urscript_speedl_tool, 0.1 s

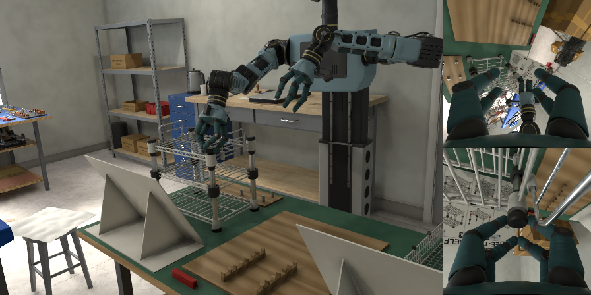R -68 335 1242, -26 86 -43, 86 0 -51, 26, tips 19 -20 130, 19 22 131, -19 6 126, -19 -5 126. L 185 209 1249, -55 79 -27, -40 -53 -75, 54, tips 18 35 131, 19 -35 131, -19 -35 131, -19 35 131. Base. Camera 627, -2 26 96, 100 7 0

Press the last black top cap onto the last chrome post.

speedl(in_tool([0.013, 0.003, 0.017, 0.00, 0.00, 0.00]), a=5) # right
rq_move(230) # right
set_thumb([0.000, 0.000, 0.000]) # right
set_index([0.000, 0.000, 0.000]) # right
set_middle([0.000, 0.000, 0.000]) # right
set_ring([0.000, 0.000, 0.000]) # right
speedl(in_tool([0.000, 0.000, 0.000, 0.00, 0.00, 0.00]), a=5) # left
rq_move(132) # left
set_thumb([0.000, 0.000, 0.000]) # left
set_index([0.000, 0.000, 0.000]) # left
set_middle([0.000, 0.000, 0.000]) # left
set_ring([0.000, 0.000, 0.000]) # left
set_base([0.000, 0.000, 0.00])
